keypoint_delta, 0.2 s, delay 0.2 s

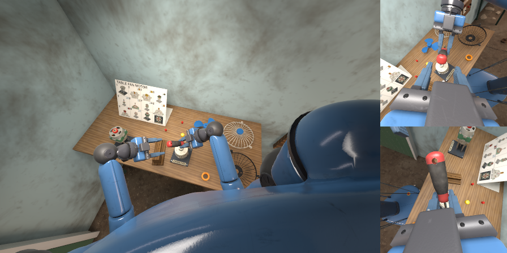R -42 678 322, -67 74 6, -21 -26 94, 25. L -143 599 268, 68 62 39, 25 31 -92, 54. Base. Camera 1752, 0 84 54, 100 0 0

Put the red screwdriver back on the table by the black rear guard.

R578523548515510523537533478 L498498499500499500500500500 B500500500
